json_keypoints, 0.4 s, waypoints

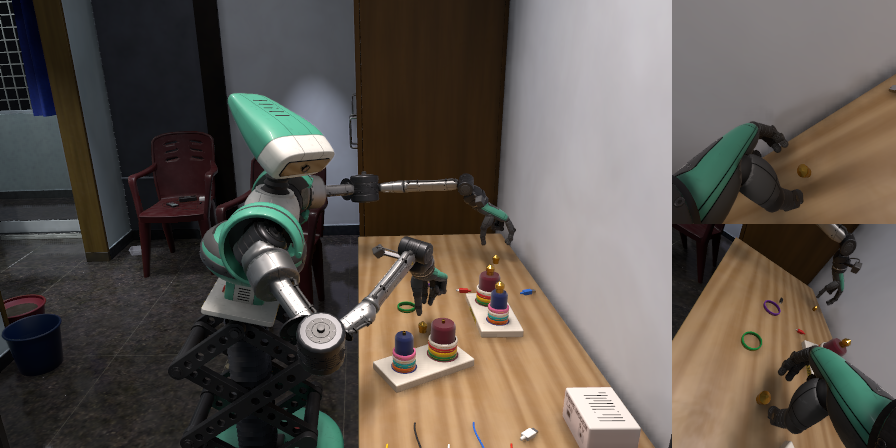R 463 -107 78, 0 0 -100, 44 90 0, 46, tips 15 16 124, 24 78 126, 7 77 125, -10 40 66, -21 39 60. L 751 329 80, 0 0 -100, -100 -7 0, 64, tips 15 -7 125, 24 -86 125, 7 -86 126, -10 -40 66, -22 -39 60. Base. Camera 313 -1359 742, -5 94 -33, 100 4 -4
{"right": {"points": [463.3, -107.3, 197.7, 448.8, -136.6, 77.6, 477.7, -77.3, 77.8], "thumb": [14.9, 16.4, 124.3], "index": [23.8, 77.8, 125.6], "middle": [6.5, 77.0, 125.1], "ring": [-9.8, 40.2, 65.9], "little": [-21.1, 39.0, 59.5]}, "left": {"points": [751.3, 328.8, 199.5, 709.2, 326.1, 79.6, 793.3, 331.7, 79.5], "thumb": [15.0, -7.0, 124.6], "index": [23.7, -86.3, 125.3], "middle": [6.7, -86.4, 125.5], "ring": [-9.8, -40.1, 65.7], "little": [-21.7, -38.7, 59.7]}, "base": [0.0, 0.0, 0.000]}

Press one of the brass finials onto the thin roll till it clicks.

{"right": {"points": [462.6, -110.6, 143.5, 448.1, -139.9, 23.4, 476.9, -80.7, 23.6], "thumb": [15.2, 16.8, 123.9], "index": [23.6, 77.9, 125.3], "middle": [6.6, 77.2, 124.8], "ring": [-9.9, 40.1, 65.0], "little": [-20.8, 38.9, 59.6]}, "left": {"points": [751.3, 328.7, 199.5, 709.2, 326.0, 79.6, 793.3, 331.6, 79.5], "thumb": [14.9, -7.1, 124.6], "index": [23.7, -86.3, 126.0], "middle": [6.7, -86.2, 125.5], "ring": [-9.9, -40.1, 65.5], "little": [-21.5, -38.6, 59.7]}}
